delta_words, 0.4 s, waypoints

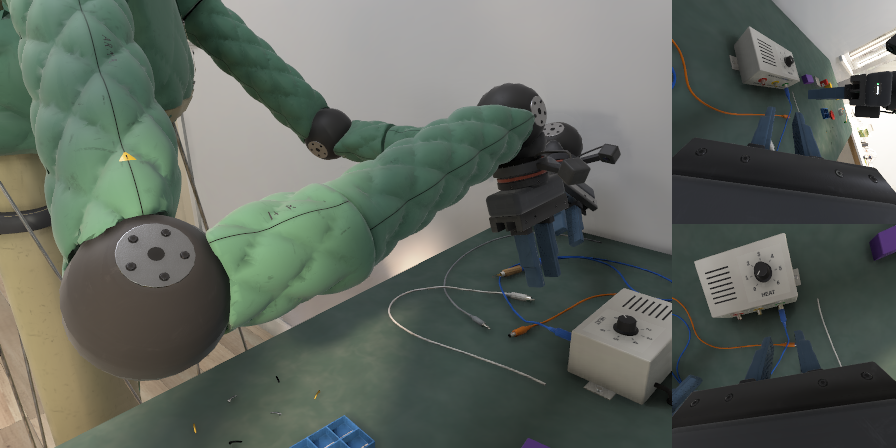R 254 343 641, 20 95 -24, -76 0 -65, 30. L 337 343 768, -21 41 -89, -78 -62 -11, 26. Camera 1252, -2 37 93, 100 6 0

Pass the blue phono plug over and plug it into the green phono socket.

done
